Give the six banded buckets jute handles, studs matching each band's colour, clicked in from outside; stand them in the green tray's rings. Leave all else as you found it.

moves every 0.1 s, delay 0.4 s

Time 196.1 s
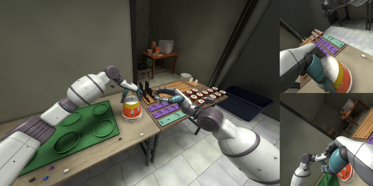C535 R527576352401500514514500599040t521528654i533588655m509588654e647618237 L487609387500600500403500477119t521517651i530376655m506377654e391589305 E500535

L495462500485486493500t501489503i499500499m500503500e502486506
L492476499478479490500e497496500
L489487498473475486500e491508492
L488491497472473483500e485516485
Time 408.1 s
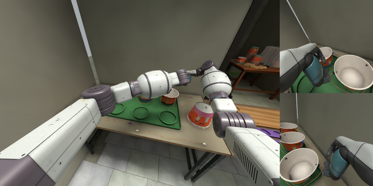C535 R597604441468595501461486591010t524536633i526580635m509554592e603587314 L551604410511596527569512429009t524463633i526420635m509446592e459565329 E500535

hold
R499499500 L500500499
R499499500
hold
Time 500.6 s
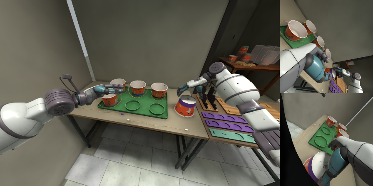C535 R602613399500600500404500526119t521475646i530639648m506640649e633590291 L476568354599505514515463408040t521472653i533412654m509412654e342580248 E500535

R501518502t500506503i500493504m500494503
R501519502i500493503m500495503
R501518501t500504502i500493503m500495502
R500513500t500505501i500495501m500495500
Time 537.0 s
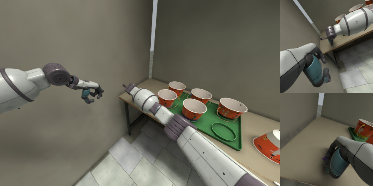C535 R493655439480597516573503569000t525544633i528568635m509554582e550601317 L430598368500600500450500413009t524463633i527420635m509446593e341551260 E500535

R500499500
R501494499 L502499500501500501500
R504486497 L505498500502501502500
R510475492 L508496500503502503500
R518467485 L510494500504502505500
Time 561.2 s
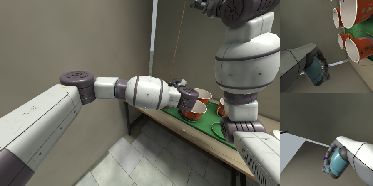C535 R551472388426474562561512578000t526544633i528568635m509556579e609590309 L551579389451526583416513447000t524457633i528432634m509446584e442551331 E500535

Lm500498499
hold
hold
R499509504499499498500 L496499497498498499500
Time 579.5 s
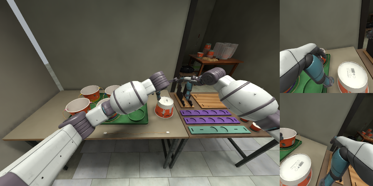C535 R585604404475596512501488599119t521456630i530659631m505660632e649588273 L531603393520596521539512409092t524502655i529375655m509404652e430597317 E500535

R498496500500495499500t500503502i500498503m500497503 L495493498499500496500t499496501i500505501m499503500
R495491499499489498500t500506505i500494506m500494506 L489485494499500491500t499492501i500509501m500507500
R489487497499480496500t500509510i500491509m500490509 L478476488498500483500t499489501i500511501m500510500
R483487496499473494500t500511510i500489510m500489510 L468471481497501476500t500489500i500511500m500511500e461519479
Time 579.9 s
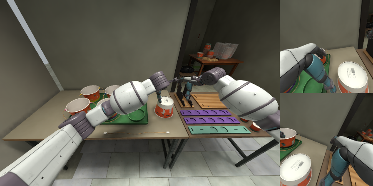C535 R585604404475596512501488599119t521456630i530659631m505660632e649588273 L531603393520596521539512409119t522513652i534371654m509371655e430597317 E500535

R477494494499468493500t500512509i500488509m500489509 L458468476497501472500t500490500i500510500m500511500e452524470
R473503493499465493500t500510506i500493505m500489508 L454469472497501470500t500489500i500510500m500511500e451529462
R470511492500464493500t500507504i500493505m500494504 L452470471497501469500t500489500i500510500m500511500e453532455
R470515491501464493500t500504502i500495503m500496503 L452471470497501469500t500488500i500511500m500511500e456532450
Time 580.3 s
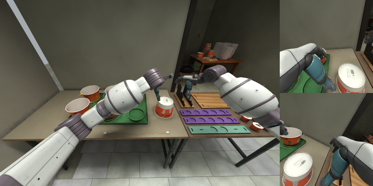C535 R582600403477597506479489597119t521462637i529653638m505653639e647585278 L525596389537591519540503408104t521504653i534381655m509379655e419602311 E500535

R469517490502464493500t500503501 L453472470497501468500t500489500i500511500m500511500e461532446
R470517489503465493500t500498499i500495501m500496501 L454473469498501468500t500490500i500511500m500511500
R472519489503469494500t500493496i501500501m500499501 L455474469499501469500t500490500i500511500m500512500
R476518491502476496500t500496498 L456476470499500470500t500491500i500505500m500511500
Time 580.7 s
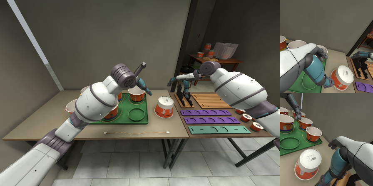C535 R571602399487599498433493574119t521474645i529643646m506642647e640585287 L508581377572567516536483408077t521491653i533394655m509392655e399615293 E500535

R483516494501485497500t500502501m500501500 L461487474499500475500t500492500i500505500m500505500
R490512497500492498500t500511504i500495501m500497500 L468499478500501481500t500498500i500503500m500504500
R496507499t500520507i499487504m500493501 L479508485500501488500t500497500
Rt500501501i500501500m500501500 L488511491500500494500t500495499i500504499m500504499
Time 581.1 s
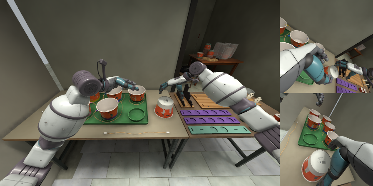C535 R560610395498600499406498535119t521472644i530639648m506640649e632587294 L489568364594529514524468408051t521479653i533408655m509406655e388628269 E500535

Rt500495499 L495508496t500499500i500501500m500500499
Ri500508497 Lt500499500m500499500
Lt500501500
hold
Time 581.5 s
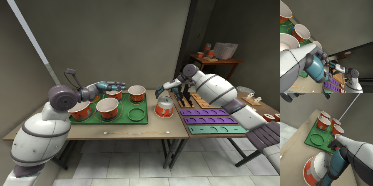C535 R556614394500600500403500524119t521485649i530632650m506636649e629589296 L477567356599507514516463408042t522474653i533411655m509412655e385636251 E500535

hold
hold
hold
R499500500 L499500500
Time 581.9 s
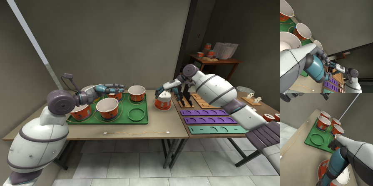C535 R556614394500600500403500524119t521476646i530640648m506640649e629589295 L476568355599506514515463408040t521472653i533412655m509411654e385636250 E500535

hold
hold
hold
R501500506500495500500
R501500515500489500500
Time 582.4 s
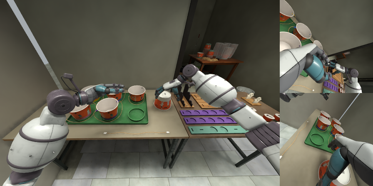C535 R556614394500600500403500525119t522476646i530640648m506640649e629589296 L476568355599506514515463408040t521472653i533412655m509411655e385636250 E500535

R501500528500481500500
R501499537500474500500
R501499538500473500500
R501499535500475499500
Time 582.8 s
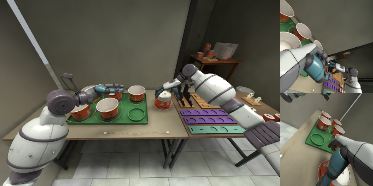C535 R556614397500600500401500517119t522476646i530640648m506640649e626588299 L476568355599506514515463408040t521472653i533412655m509411655e384636250 E500535

R502498529501478499500
R501497522501483499500
R501498514501489498500
R501499507
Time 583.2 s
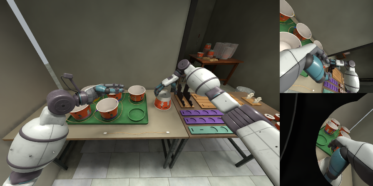C535 R557614411499600499402499480119t522476646i530640647m506640649e605577316 L476568355599506514515463408040t521472653i533412655m509411655e385636250 E500535

hold
R501500500500500499500
hold
hold
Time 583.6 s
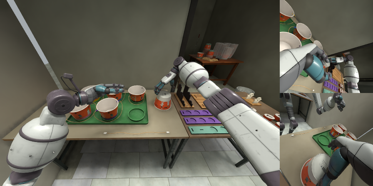C535 R557614418499600500407499463119t521476646i530640647m506640649e591567324 L476568355599506514515463408040t521472653i533412655m509411655e385636250 E500535

R500500500500505500500
R500500500500511500500
R500501500500520500500 L501500500
R499501500500528500500e536521480
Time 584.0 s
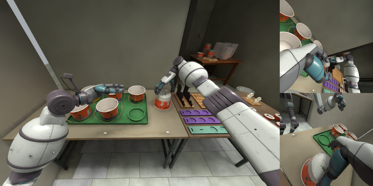C535 R557614418500600500407500463119t521476646i530640647m506640649e591567324 L476568355599506514515463408040t521472653i533412655m509411655e385636250 E500535

R499501501501531501500
R499500501501530501500 L501500500
R498501500501524501500
R498500500501516501500 L500500501500501499500
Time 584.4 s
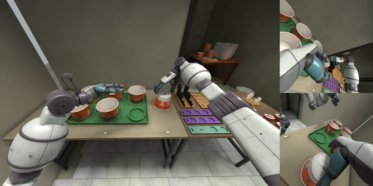C535 R557614418501600500401501489119t521476646i530640647m506640649e601573319 L476568355599506514515463408040t521472653i533412655m509411655e385636250 E500535

R499500500500508501500
R500500500500502501500
hold
hold
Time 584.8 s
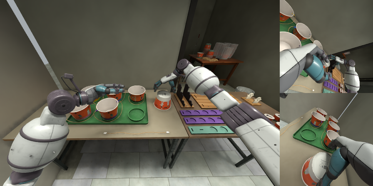C535 R556614419501600500403501524119t521476646i530640647m506640649e611580312 L477568355599505514514463408040t521472653i533412655m509411655e385636250 E500535

R500504501t500502501i500498501m500498501
R501508503t500506503i500494503m500494503
R501514504
R501518504t500505503i500495503m500495503
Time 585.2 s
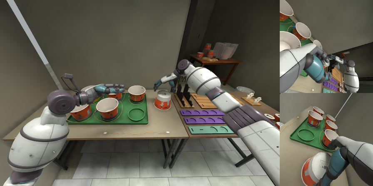C535 R556614419500600500403500526119t521476646i530640647m506640649e612581311 L477568355599505513514463408040t521472653i533412655m509411655e385636250 E500535

R500520502t500503502i500497502m500496503
R501517501t500503502i500497503m500496503
R501512500t500504502i500496503m500495502
R500506500t500504502i500495503m500494501
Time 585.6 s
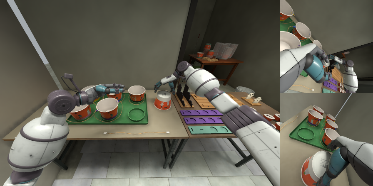C535 R557619420500600500403500526119t521481649i530635650m506635652e610582312 L477568355599505513514463408040t521472653i533412655m509411655e385636250 E500535

R499502500t500506502i500495502m500494500
R500501500t500501500i500499500
Rt500504501i500499500m500501500
Rt500508502i500495501m500501500
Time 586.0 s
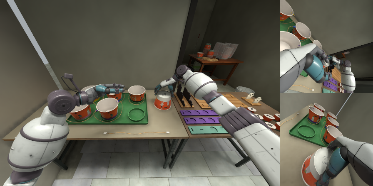C535 R557625420500600500403500526119t521484651i530631653m506629655e609584311 L477568355599505513514463408040t521472653i533412655m509411655e385636250 E500535

Rt500513504i500495502m500499501
L500500500
Rm500498500
Rt501510503
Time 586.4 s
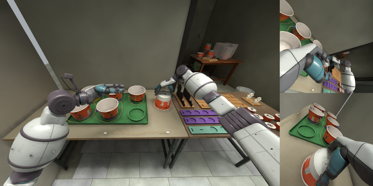C535 R557624420499600500403499526119t521484651i530629654m506628655e609585311 L477568355599505513514463408040t521472653i533412655m509411655e385636250 E500535

hold
R499498501
R499493501e503494501
R499480500t500510502i500492502m500495500
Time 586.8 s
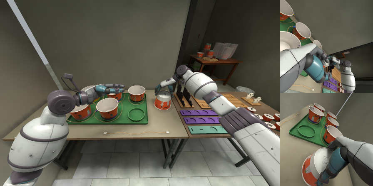C535 R557624420500600500403500526119t521487652i530629654m506627655e609584311 L476568355599505513514463408040t521472653i533412655m509411655e385636250 E500535

R500467500t500509502m500493500
R500452500
R500444499
R498441498497503500500
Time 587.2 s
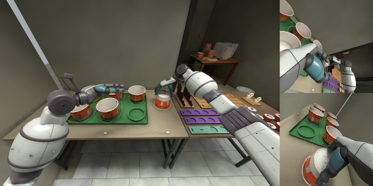C535 R557620420500600500403500526117t522490653i530628654m506627654e610582311 L476568355599505513514463408040t521472653i533412655m509411655e385636250 E500535

R495446496492508500500e497471509
R491456492485515501500e496474508
R489467487479522502500
R487476483475527504500
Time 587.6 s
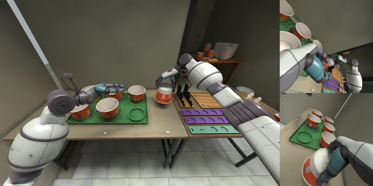C535 R556598420500600499404500528114t522490653i530625655m506625654e611573314 L476568355599505513514463408040t521472653i533412655m509411655e385636250 E500535

R487480481473530507500t500509502i500494501m500494501
R487483479472532511500
R488484478473532514500 L501500500
R488486477475531517500e525523479 L504500500
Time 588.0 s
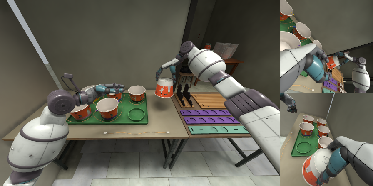C535 R552582413492596472416509553113t522491653i530625655m506624654e610565317 L477568355599505513514463408040t521472653i533412655m509411655e385636250 E500535

R488490475477531519500e532531470 L509500501
R487497472479532523500e537543459 L517501502500499501500
R487505470482532525500e541549448 L523502503
R487509470485530526500e542544442 L520501503
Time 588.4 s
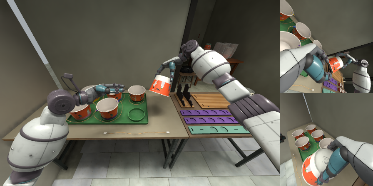C535 R545575403457574449444523580111t522491653i530623655m506623655e617571311 L477568355599505513514463408040t521472653i533412655m509411655e385636250 E500535

R486511470489528526500e538539439 L513500502
R483512469492527526500 L506500500
R481512468494526525500
R484510472495520520500 L500501500
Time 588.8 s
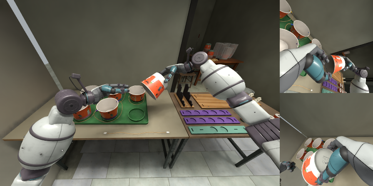C535 R537573392416540463475532591111t522492653i530623655m506623655e633589292 L485569356599506514515463408040t521472653i533412655m509411655e390638254 E500535

R488506479497513514500
R493503489499506507500
R496503496500502503500
hold
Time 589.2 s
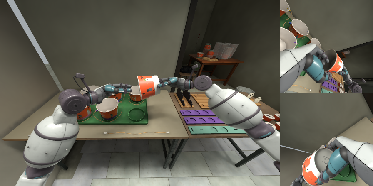C535 R530576381400507494497537593111t522492653i530623655m506623655e645602269 L486569357599506514515463408040t521472653i533412655m509411655e391638256 E500535

hold
L506500501500499500500i500501500m500501500
L513500504500498500500t500497500i500505500m500504500
L523500507500498500500t500496500i500506500m500505500
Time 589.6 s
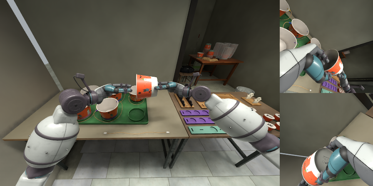C535 R528577378400500500500537593110t522492653i530623655m506623655e646604264 L486569357599506514515463408040t521472653i533412655m509411655e391638255 E500535

Rt499508502i500497501 L529500508500498499500i500506500m500505500
R501500500 L528500506t500497501i500506500m500505500
L522501504t500497501i500506500m500505500
L512500502t500496500i500506500m500505500
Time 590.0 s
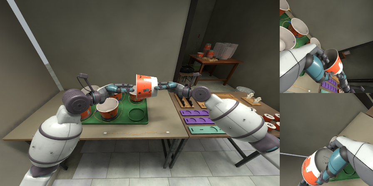C535 R528577378400500500500537593110t522492653i530623655m506623655e646604264 L492569358599506516517463409034t522470653i533416655m509414655e396640259 E500535

L505500501t500495500i500506500m500505500
Lt500494500i500506500m500505500
Li500501500m500505500
Lt500495500m500505500
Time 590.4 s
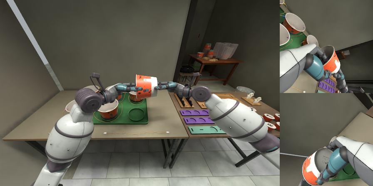C535 R528577378400500499500538593111t521492654i530624655m506623655e645604264 L501569360598505517517463409024t522466654i533423655m509420655e404641263 E500535

Lt499494500i500499499m500505500
Lt499494500m500505500
Lt500494500m500502500
Lt500494499m500500499
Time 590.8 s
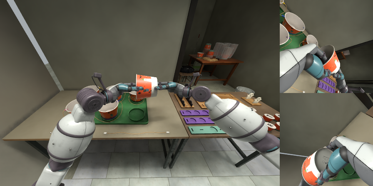C535 R528577378400500499499538593111t521492653i530624655m506623655e646604264 L501569361598505517518463409014t522460654i534425655m509426655e404641263 E500535

Lt500494499
Lt500499499m500502499
Lt500497499i500502500m500505499
Lt501494498i499504499m499506498
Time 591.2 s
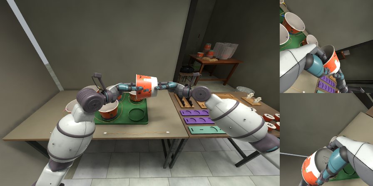C535 R528577378400500499499538593112t521492653i530624655m505623655e646604264 L501569361598505517518463409006t522453654i534425654m509429655e404641263 E500535

Lt501493498m499506498
Li499503499
hold
hold
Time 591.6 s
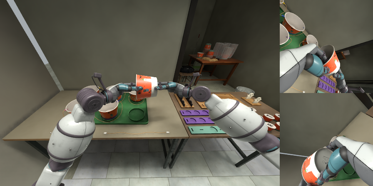C535 R528577377400500499499538593112t521491653i530624655m505623655e646604264 L501569361598505517518463409000t522449652i534427654m509431654e404641263 E500535

hold
Lt500495498
hold
Rt501508502i499497501m501496500
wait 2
Rt500504501i500498500m500498500
Rt499500500i501500500m499500500
Rt499499500i500501500m500501500
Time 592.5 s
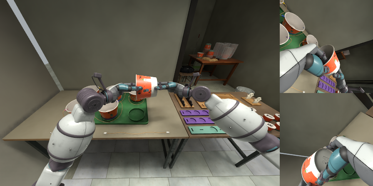C535 R528577378400500499499538593111t521492654i530624655m506623655e646604264 L501569361598505517518463409000t521448652i533428654m509431654e404641263 E500535

Ri500501500m500501500
Rt499500500m500501500
Rt500499500i500501500m500501500
Rt500496498i500504498m500505500
Rt500490496i500509496m501511497
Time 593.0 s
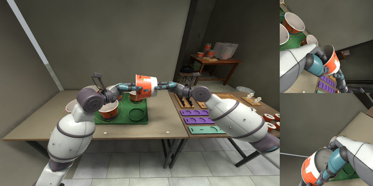C535 R528577378400500500500538593115t521490653i530626655m505625655e646604264 L501569361598505517518463409000t521448652i533428654m509432654e404641263 E500535

Rt500485492i500513493m501515494
Rt500486492i500513491m501513493
Rt500492495i500514488m500508494
Ri500509493
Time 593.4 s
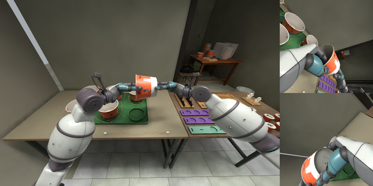C535 R528577378400500500500538593119t521486651i530629654m505630654e646604264 L501569360598505517518463409000t522448652i533429654m509433654e404641263 E500535

Rt501500500i500504498 Lt499496499
Rt500501500
Ri500497502
hold
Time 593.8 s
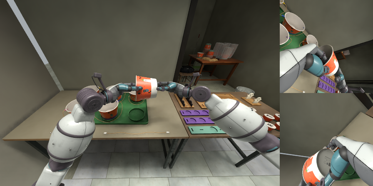C535 R528577378400500500500537593119t521473644i530643643m506643647e646604264 L501569361598505517518463409000t522448652i533427654m508433654e404641263 E500535

Rt500499500
hold
R504500500
R511500500
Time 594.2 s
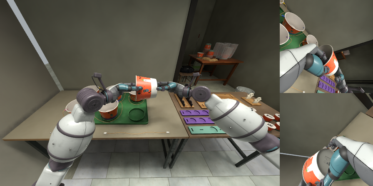C535 R528577378400500499500537593119t521474644i530643645m506643646e646604264 L501569361598505517518463409000t522449652i533427654m508433654e404641263 E500535

R521500500 L498500499
R532500500500500499500 L495500499
R538500499500498496500 L490499499500499503500
R539501497501495490500 L486499499500499508500
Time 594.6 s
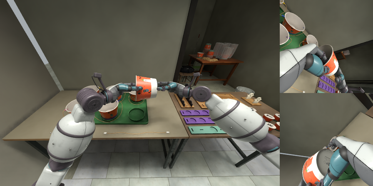C535 R530577378400500500500537593119t521473644i530643645m506643646e647603263 L501569361598505517518463409000t522449652i533427654m508433654e405641263 E500535

R536503496502491482500 L488500501500498515500
R533503495504488474500 L494501505499497524500
R531504494505486469500 L501501508499496531500
R531505493506485467500e509465515 L507502510499495535500
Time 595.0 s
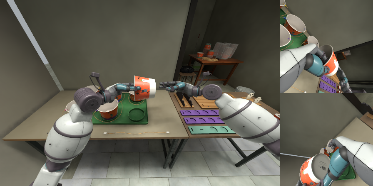C535 R544578377400507497500537593119t522473644i530643645m506643646e652599258 L497569360598510518520464409000t522449652i533427654m508433654e400639264 E500535

R530506491507484467500e507468514 L510503510500494537500
R529505491510484467500 L511502510500494538500
R528506490512485467500 L512502510500494537500
R527507489514485468500 L513504509500495537500e525445550
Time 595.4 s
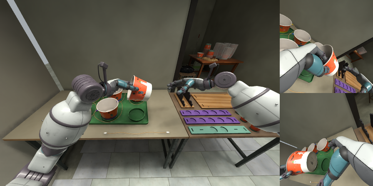C535 R559581374414548481496531595119t522473644i530643645m506643646e657585262 L497572363584548523539475411000t522448652i533427654m508433654e395623282 E500535

R523506490513487473500 L512504508500495533500e520445542
R517504492510490481500 L509502506500496524500e508445531
R512504494508493487500 L506502504500498517500t498495498i500503499e494438524
R509503495507494489500 L504502504500498514500e490429521
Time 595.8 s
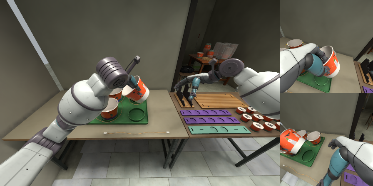C535 R572586369451584477486519597119t522473644i530643645m506643646e659575264 L500575368545585529553501415000t522448652i533427654m508433654e402600305 E500535

R509503495507494489500 L504502504500498514500e496426518
R512503495508494489500 L507503504500498515500e504426516
R516505493508494489500 L508505505500498516500e515427515
R518508491508493488500 L509506506499497517500e525429514
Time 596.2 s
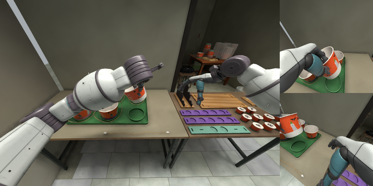C535 R580588367475596485478510597119t522473644i530643645m506643646e662572261 L502577370516594531555518418000t521448652i533427654m509432654e402574317 E500535

R518508492507494489500 L508505507499497516500e528438510
R517506493505496493500 L506504507500498512500e525457506
R513504495503498496500 L504503505500499507500e516476503
R506503497 L501503502500500503500
